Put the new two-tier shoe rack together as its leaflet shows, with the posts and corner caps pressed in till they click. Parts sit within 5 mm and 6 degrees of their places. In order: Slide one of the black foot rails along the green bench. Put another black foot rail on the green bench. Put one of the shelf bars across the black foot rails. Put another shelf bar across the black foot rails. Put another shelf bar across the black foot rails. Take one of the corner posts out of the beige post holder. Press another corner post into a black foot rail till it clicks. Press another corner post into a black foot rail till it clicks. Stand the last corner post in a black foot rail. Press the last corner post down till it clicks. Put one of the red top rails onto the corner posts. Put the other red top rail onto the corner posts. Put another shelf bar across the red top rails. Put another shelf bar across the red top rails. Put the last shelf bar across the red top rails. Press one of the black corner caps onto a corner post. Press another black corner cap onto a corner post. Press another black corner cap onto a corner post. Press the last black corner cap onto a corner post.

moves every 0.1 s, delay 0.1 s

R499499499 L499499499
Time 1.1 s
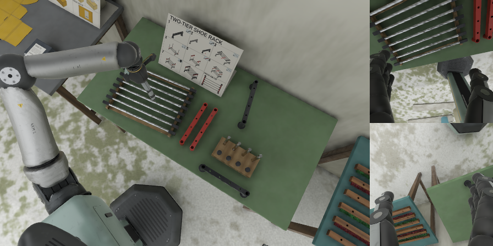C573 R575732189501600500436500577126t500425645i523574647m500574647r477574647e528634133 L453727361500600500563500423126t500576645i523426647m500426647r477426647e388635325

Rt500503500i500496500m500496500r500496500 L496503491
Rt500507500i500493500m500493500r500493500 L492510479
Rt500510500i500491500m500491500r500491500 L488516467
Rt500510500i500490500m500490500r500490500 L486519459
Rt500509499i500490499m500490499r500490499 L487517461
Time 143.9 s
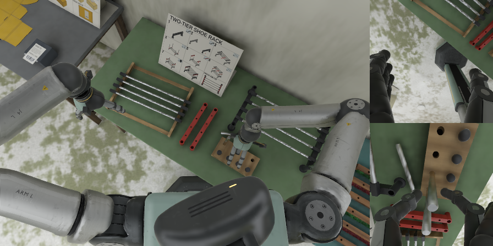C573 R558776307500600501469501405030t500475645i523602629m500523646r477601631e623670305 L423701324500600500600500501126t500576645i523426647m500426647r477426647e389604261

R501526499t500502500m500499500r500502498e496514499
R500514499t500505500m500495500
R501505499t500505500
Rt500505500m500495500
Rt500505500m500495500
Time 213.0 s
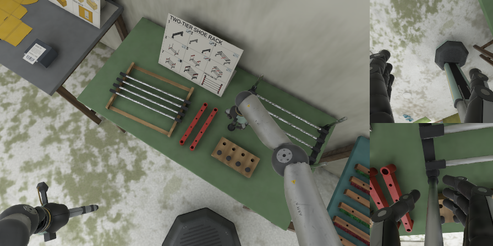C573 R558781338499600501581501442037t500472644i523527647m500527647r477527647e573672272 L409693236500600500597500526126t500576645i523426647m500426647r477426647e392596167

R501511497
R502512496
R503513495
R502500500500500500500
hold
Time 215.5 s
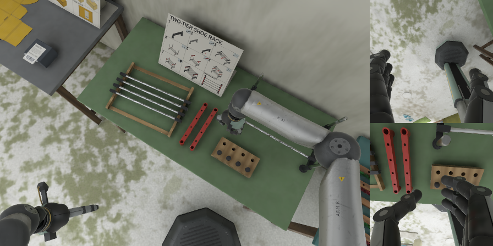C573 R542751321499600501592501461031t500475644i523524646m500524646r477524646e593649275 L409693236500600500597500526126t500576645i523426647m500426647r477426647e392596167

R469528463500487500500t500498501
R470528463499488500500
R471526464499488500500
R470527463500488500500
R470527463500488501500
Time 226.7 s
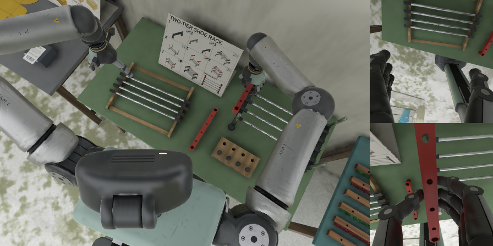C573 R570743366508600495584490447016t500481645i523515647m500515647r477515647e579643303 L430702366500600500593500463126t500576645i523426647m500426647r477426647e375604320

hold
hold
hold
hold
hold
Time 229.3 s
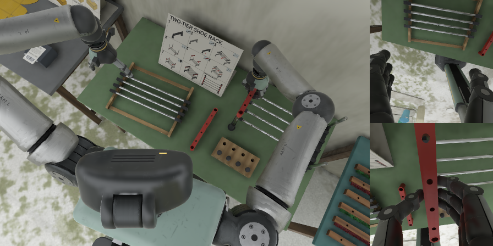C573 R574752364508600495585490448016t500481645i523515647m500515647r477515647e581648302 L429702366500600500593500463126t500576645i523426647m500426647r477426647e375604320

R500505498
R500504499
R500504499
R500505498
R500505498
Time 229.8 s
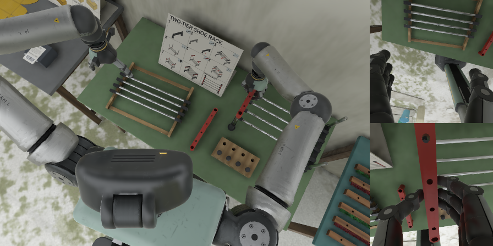C573 R574754364508600495585490448016t500481645i523515647m500515647r477515647e581650302 L429702366500600500593500463126t500576645i523426647m500426647r477426647e375604320

R501504498
R500499498
hold
hold
hold
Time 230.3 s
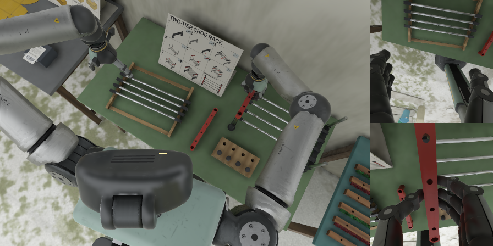C573 R574755364508600495585490448016t500481645i523515647m500515647r477515647e581650302 L429702366500600500593500463126t500576645i523426647m500426647r477426647e375604320

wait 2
Rt500519492i500489496m500489496r500489496
Rt500509497i500495498m500495498r500495498
Rt500499500i500500501m500500501r500501500
Ri500501500m500501500
hold
Rt500499500i500501500m500501500r500501500
Rt500498500i500502500m500502500r500502500
Rt500494499i500507499m500507499r500507499
Rt500491499i500509499m500510499r500510499
Rt500493500i500508500
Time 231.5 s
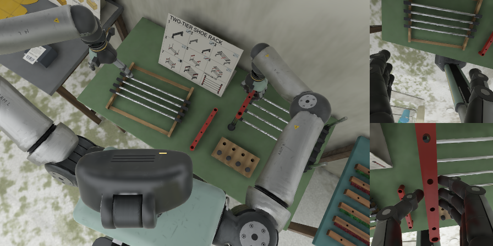C573 R574755364508600495585490448024t500477645i523519647m500519647r477519647e581650302 L429702366500600500593500463126t500576645i523426647m500426647r477426647e375604320

Rm500505500r500505500
hold
Ri500501500
R501489498
R501476498
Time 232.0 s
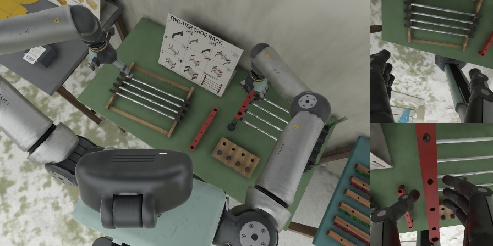C573 R574755364508600495585490448039t500471645i523527647m500527646r477527646e581650302 L429702366500600500593500463126t500576645i523426647m500426647r477426647e375604320

R496470496
R488475491t500501500
R475484484501500501500
R462495476501501502500
R456501472501501503500
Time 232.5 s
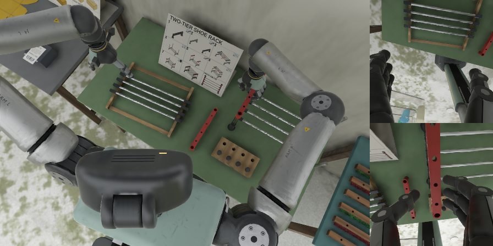C573 R564743358507600496585492447038t500471645i523527647m500527646r477527646e585642298 L429702366500600500593500463126t500576645i523426647m500426647r477426647e374604320

R452502471502500503500
R454503472502501503500
R454506472501501503500
R461518477501500502500
R469534481501500502500
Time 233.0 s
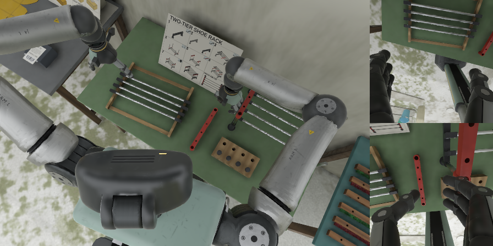C573 R539748344503600499584497447038t500471645i523527647m500527646r477527646e585646299 L429702366500600500593500463126t500576645i523426647m500426647r477426647e375604320

R477544485
R482548488
R485550489501500501500e488531506
R484550489501500502500e487531505
R484549489
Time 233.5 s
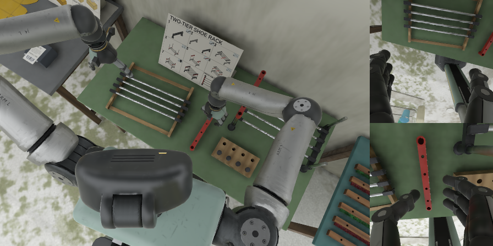C573 R529771339501600500584499446038t500471645i523527647m500527646r477527646e580660302 L430702366500600500593500463126t500576645i523426647m500426647r477426647e375604320

R485549489501500501500
R487540491502500501500
R490531492
R495516496
R499505498
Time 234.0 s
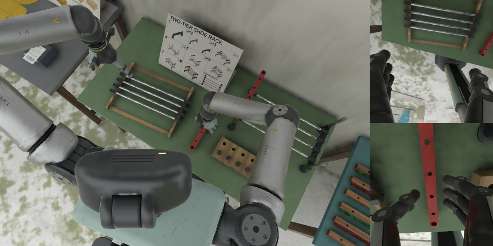C573 R521794335500600501584501446038t500471645i523527647m500527646r477527646e572677304 L429702366500600500593500463126t500576645i523426647m500426647r477426647e375604320

hold
hold
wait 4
R500507499
R500515500
R500519499
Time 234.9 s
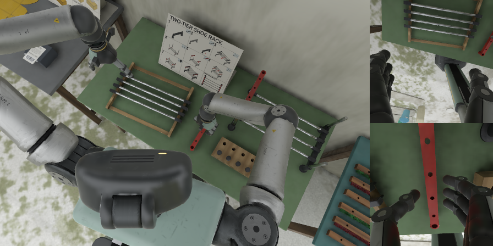C573 R521795335499600501584501446038t500471645i523527647m500527646r477527646e572678304 L429702366500600500593500463126t500576645i523426647m500426647r477426647e375604320

R500517499t500501500i500498500m500499500r500499500
R500511498t500505500i500495500m500495500r500495500
R501503499i500495500
Rt500505500i500495500m500495500r500495500
Rt500504500i500495500m500495500r500495500
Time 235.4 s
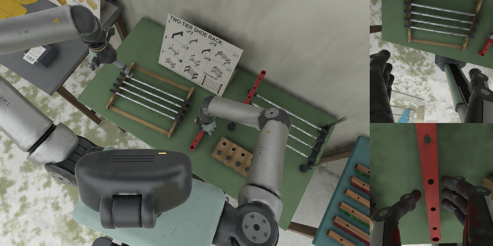C573 R521802335499600501584501446030t500475645i523523647m500523646r477523646e569682303 L429702366500600500593500463126t500576645i523426647m500426647r477426647e375604320

Rt500504500i500495500m500495500r500496500
R500500499t500504500i500495500m500495500r500495500
Rt500504500i500495500m500495500r500495500
Rt500504500i500494500m500495500r500495500
Rt500501500i500499500m500500499r500501500
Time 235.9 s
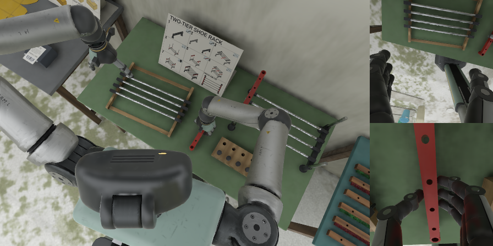C573 R521803335499600501584501446020t500480645i523517647m500517647r477517647e569682303 L429702366500600500593500463126t500576645i523426647m500426647r477426647e375604320

Rt500508497i500496498m500497499r500497499
Rt500516493i500492496m500493497r500493497
Rt500521491i500489496m500490497r500489496
R501497499i500489496m500490496
R501485499m500489496r500489496
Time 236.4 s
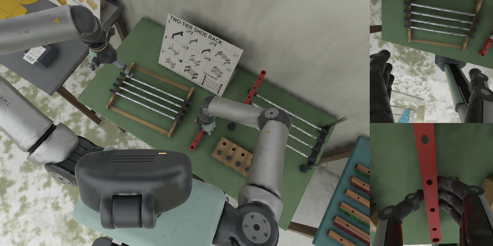C573 R521802335499600501584501446017t500482644i523516647m500516646r477516646e569682303 L429702366500600500593500463126t500576645i523426647m500426647r477426647e375604320

R502471499500501500500
R503459498500502500500
R505453497500503500500
R507449498500504500500
R508447498500505500500
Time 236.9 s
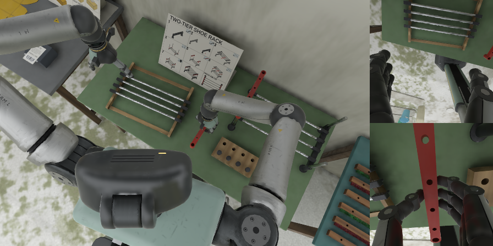C573 R523784335499600502582501443016t500482644i523516647m500516646r477516646e575672303 L429702366500600500593500463126t500576645i523426647m500426647r477426647e375604320

R508444498500505500500
R507446497499504500500e512464496
R507446498499504500500
R508445498499505500500
R509449497499506500500e507459492
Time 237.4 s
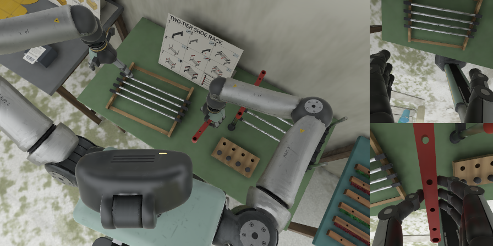C573 R527751334499600502576501436016t500482644i523516647m500516646r477516646e585650299 L429702366500600500593500463126t500576645i523426647m500426647r477426647e375604320

R512454497500507500500e507460490
R519471495500511500500e511473487
R526490494499515500500e514485486
R531498493499518500500e517492484
R531499493500518500500e519498483
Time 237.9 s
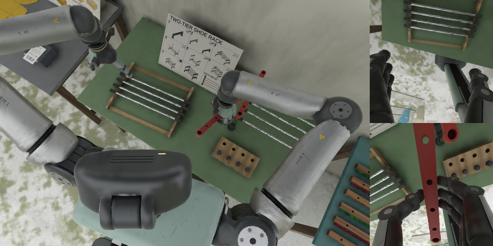C573 R536739332500600501562501422016t500482644i523516647m500516646r477516646e590637294 L429702366500600500593500463126t500576645i523426647m500426647r477426647e375604320

R530499493500518500500e520502482
R529499493500518500500e519503482
R530500492500519500500e517503482
R530499493500518500500
R530499493500518500500
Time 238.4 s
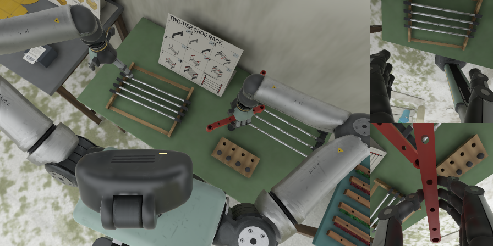C573 R552739329500600501531501405016t500482644i523516647m500516646r477516646e601637283 L430702366500600500593500463126t500576645i523426647m500426647r477426647e375604320

R530500493500518500500
R531500493500518500500
R530500493500518500500
R530499493500519499500
R529499493500519499500
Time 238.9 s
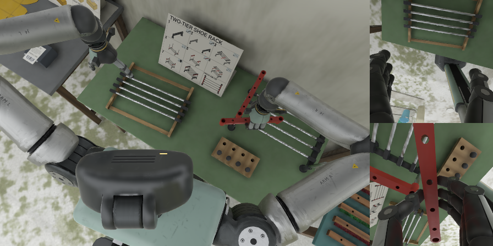C573 R569739325499600501498501400016t500482644i523516647m500516646r477516646e609640271 L430702366500600500593500463126t500576645i523426647m500426647r477426647e375604320

R529499493500518500500
R529499493500518500500
R530499493500518500500e508500483
R530499493500518500500
R529499494500518500500
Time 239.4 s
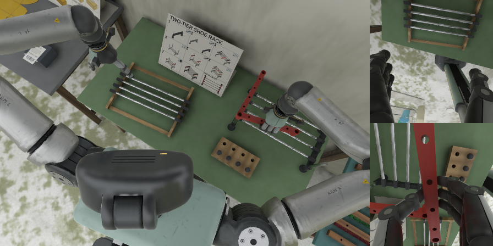C573 R585739322500600501463501407016t500482644i523516647m500516646r477516646e615641261 L430702366500600500593500463126t500576645i523426647m500426647r477426647e375604320

R529500493500518499500
R530500493500518499500
R530500493500519500500
R530499493500519500500
R529500493500518500500
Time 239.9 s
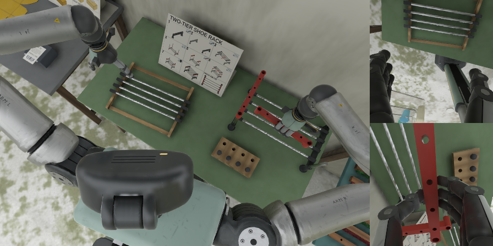C573 R603739318500600501431500427016t500482644i523516647m500516646r477516646e619644250 L430702366500600500593500463126t500576645i523426647m500426647r477426647e375604320

R529500493500518499500
R529500493500518499500e502499492
R529500494500519500500
R529500494500518500500
R529501493500518499500
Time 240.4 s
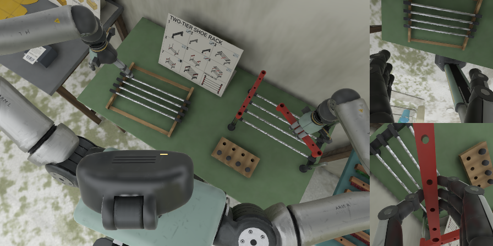C573 R618740315500600501412500452016t500482644i523516647m500516646r477516646e620644246 L430702366500600500593500463126t500576645i523426647m500426647r477426647e375604320

R530501493500519499500
R529501493500518500500
R529500493500518500500
R529500493500518499500
R529500494500518499500
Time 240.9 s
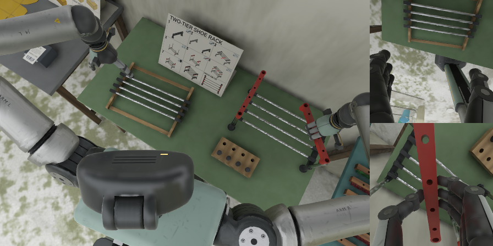C573 R634741312500600500401500485016t500482644i523516647m500516646r477516646e621646243 L430702366500600500593500463126t500576645i523426647m500426647r477426647e375604320

R529500494501518499500
R528500494501518499500
R528500493500519499500
R528500494500518500500
R529500494500518500500e497502514
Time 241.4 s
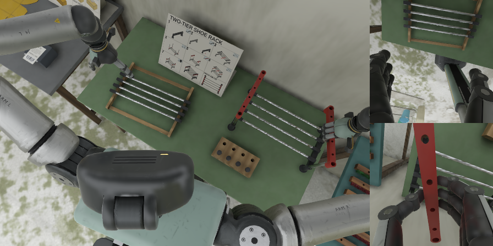C573 R650742309500600501402500520016t500482644i523516647m500516646r477516646e621648244 L430702366500600500593500463126t500576645i523426647m500426647r477426647e375604320

R529500494500518499500e496501516
R528500494500518499500
R526501493500517499500
R516506495500511499500
R508510497500506499500
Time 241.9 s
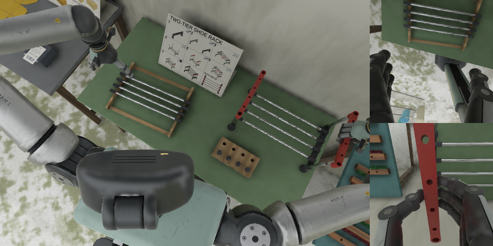C573 R666743306500600500413500550016t500482644i523516647m500516646r477516646e619650251 L430702366500600500593500463126t500576645i523426647m500426647r477426647e375604321

R503507499
hold
R498499499
hold
hold
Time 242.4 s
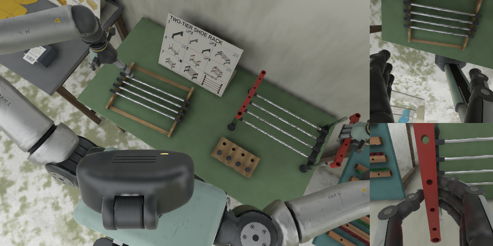C573 R667746305501600500415500553016t500482644i523516647m500516646r477516646e619652253 L430702366500600500593500463126t500576645i523426647m500426647r477426647e375604320

R497499499501500501500
R495500501
R494501501500501501500
R494500501500501501500
R494500501501500501500
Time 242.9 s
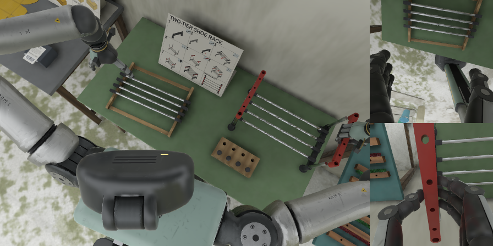C573 R666747306499600501415499553016t500482644i523516647m500516646r477516646e619652253 L430702366500600500593500463126t500576645i523426647m500426647r477426647e375604321

R494500501501500501500
R494500501501501501500
R495500501
R496502500500500501500
R497503500
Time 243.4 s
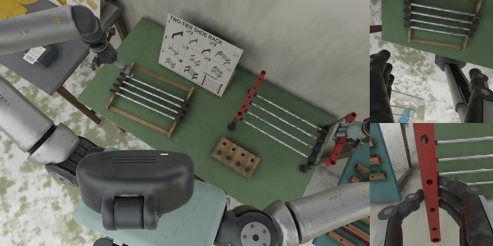C573 R663748307497600502416496554016t500482644i523516647m500516646r477516646e619653252 L430702366500600500593500463126t500576645i523426647m500426647r477426647e375604321

R498503500
R499504499
R499504498
R499504498
R499504499
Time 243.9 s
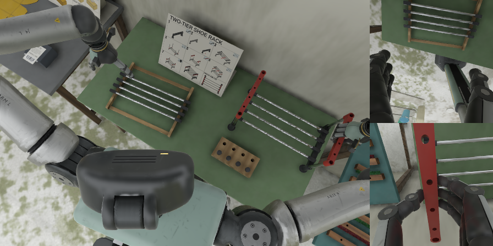C573 R663750307497600502416496554016t500482644i523516647m500516646r477516646e619654253 L430702366500600500593500463126t500576645i523426647m500426647r477426647e375604321

R498503499
R498503499
R499504499
R499504499
R499504499
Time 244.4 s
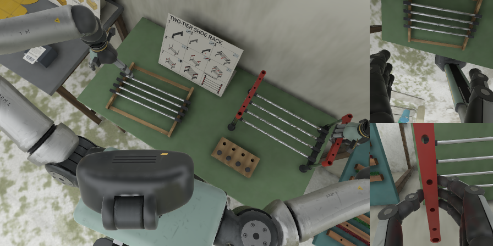C573 R663753307497600502416496554016t500482644i523516647m500516646r477516646e619656254 L430702366500600500593500463126t500576645i523426647m500426647r477426647e375604321

R498504499
R498504499
R499503499
R499503499
R499499499
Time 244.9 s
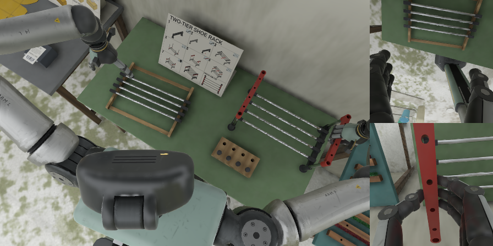C573 R663755307497600502416496554016t500482644i523516646m500516646r477516646e618657255 L430702366500600500593500463126t500576645i523426647m500426647r477426647e375604321

hold
R499499499
hold
hold
Rt500518493r500488496
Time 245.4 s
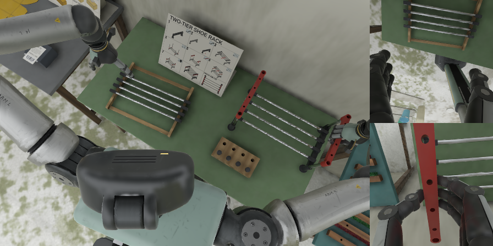C573 R663755307497600502416496554016t500482644i523516647m500516646r477516646e618657255 L430702366500600500593500463126t500576645i523426647m500426647r477426647e375604321

hold
R499499500
hold
R500499501
R500499501
R500499501
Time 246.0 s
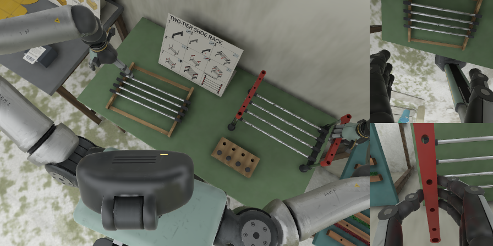C573 R664755308497600502416496554016t500482644i523516647m500516646r477516646e618657255 L430702366500600500593500463126t500576645i523426647m500426647r477426647e375604321

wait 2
Rt500516493i500490496m500491497r500490496
Rt500507498i500496499m500496499r500496499
Rt500499500i500501500m500501500r500501500
hold
Ri500501500m500501500r500501500
Rt500499500i500501500m500501500
Rt500498500i500502500m500502500r500502500
Rt500494500i500507500m500506500r500507500
Rt500491500i500509500m500509500r500509500
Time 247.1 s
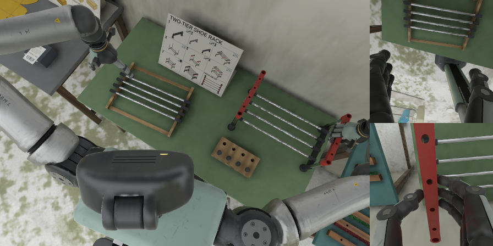C573 R664755308497600502416496554022t500479645i523518647m500518646r477518647e618658256 L430702366500600500593500463126t500576645i523426647m500426647r477426647e375604321

Rt500493500
Rt500496500
hold
R499498499
R499488499
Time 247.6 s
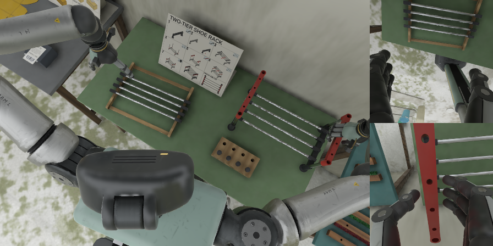C573 R664755308497600502416496554038t500471645i523527647m500527646r477527647e618658256 L430702366500600500593500463126t500576645i523426647m500426647r477426647e375604321

R498475499
R492471501500502500500
R483475503500505500500t500501500i500498500m500499500r500499500
R468485509500510500500t500504500i500495500m500496500r500495500
R456494514500515500500t500505500i500494500m500495500e503495490
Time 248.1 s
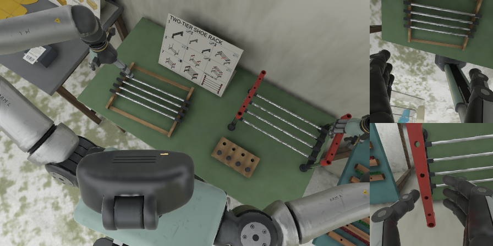C573 R659744310497600502419496558038t500471645i523526647m500527646r477527647e619652252 L430702366500600500593500463126t500576645i523426647m500426647r477426647e375604321

R449499516499517500500t500505500i500494500m500495500r500495500e501494497
R447500517499517500500t500505500m500495500r500496500e500496502
R449499517499517500500t500503499i500497499m500498499r500498499e498495508
R447499517500518501500t500500501i500499500m500499500r500499500e496495512
R448499516500517501500t500501500i500499500e495497515
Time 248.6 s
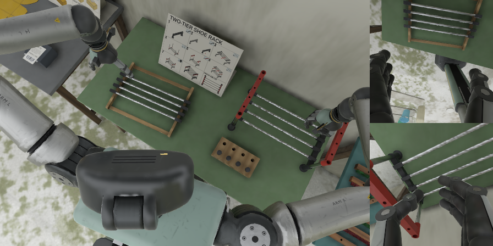C573 R632743320498600502441498581025t500478644i523519646m500520646r477520646e620649250 L430702366500600500593500463126t500576645i523426647m500426647r477426647e375604321

R448500516499517500500t500507498i500496499m500497499r500496499e495499518
R449499517500518500500t500502500i500501500m500499500r500499500e492495523
R449500516500518500500i500501500e490495525
R448499517499518500500t500498501
R448498517499517500500e487497529
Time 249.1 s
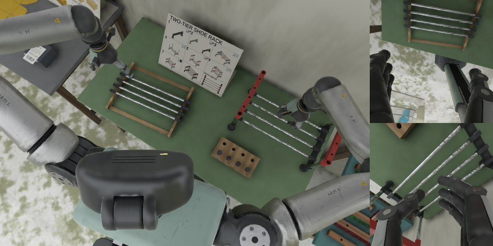C573 R602744331499600501473499596022t500480645i523519646m500520646r477519646e615647262 L430702366500600500593500463126t500576645i523426647m500426647r477426647e375604320

R448499517500517500500e485494530
R450500515500517500500e482497531
R449500516500518500500e479498533
R450498517500518500500e476496534
R450499517500517500500e475498533
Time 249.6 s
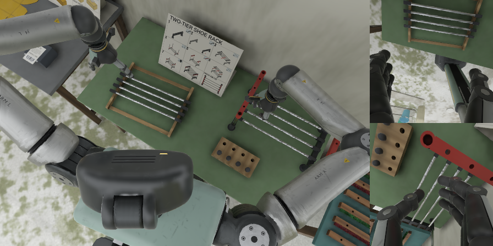C573 R576744340500600501503499600023t500479645i523519646m500520646r477519646e608645276 L430702366500600500593500463126t500576645i523426647m500426647r477426647e375604320

R450500516500517500500e473503532
R450502516500517500500e470506532
R453504515500516500500
R460513512500514500500
R467524509501511500500
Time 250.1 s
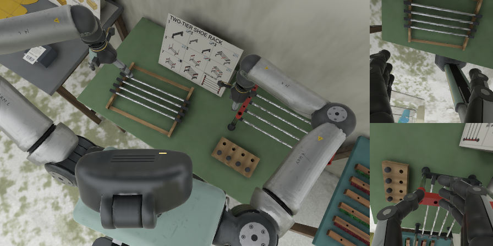C573 R548747350500600500535500594023t500479645i523519646m500520646r477519646e590649296 L429702366500600500593500463126t500576645i523426647m500426647r477426647e375604320

R475536507501509500500
R481545506501506500500
R484549504500505500500
R484551504501505500500
R485549504501505500500
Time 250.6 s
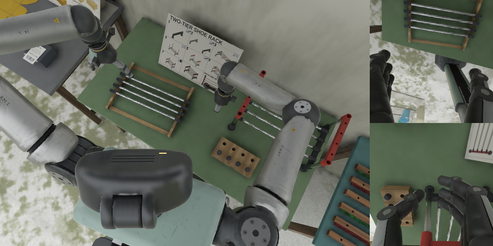C573 R537771354500600500547500588023t500479645i523519646m500520646r477519646e578666303 L430702366500600500593500463126t500576645i523426647m500426647r477426647e375604320

R486546504501505500500e476540503
R488538503501504500500e480538499
R491529501501503500500e484531497
R496516500e490518498
hold
